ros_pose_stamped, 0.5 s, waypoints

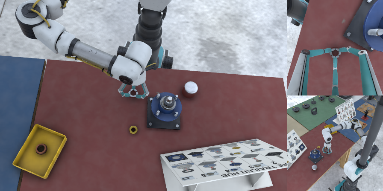R 444 -3 35, 1 0 -100, 99 12 1, 30, tips 0 -21 198, 19 12 199, -18 11 199. Base. Camera 942 42 1116, -42 0 -91, -19 98 9
pose: {position: {x: 0.4444, y: -0.0026, z: 0.0351}, orientation: {x: 0.663, y: 0.749, z: 0.001, w: 0.002}}
gripper: {position: 0.0299}
thumb: {thumb_x: 0.0000, thumb_y: -0.0209, thumb_z: 0.1978}
index: {index_x: 0.0192, index_y: 0.0115, index_z: 0.1987}
middle: {middle_x: -0.0176, middle_y: 0.0108, middle_z: 0.1987}
base: {forward: 0.0000, left: 0.0000, turn_left: 0.000}

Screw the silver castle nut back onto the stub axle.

pose: {position: {x: 0.4591, y: 0.0425, z: 0.1549}, orientation: {x: 0.494, y: 0.870, z: -0.001, w: 0.002}}
gripper: {position: 0.0147}
thumb: {thumb_x: 0.0000, thumb_y: 0.0071, thumb_z: 0.1868}
index: {index_x: -0.0189, index_y: -0.0115, index_z: 0.1797}
middle: {middle_x: 0.0194, middle_y: -0.0112, middle_z: 0.1797}
base: {forward: 0.0000, left: -0.0001, turn_left: 0.000}
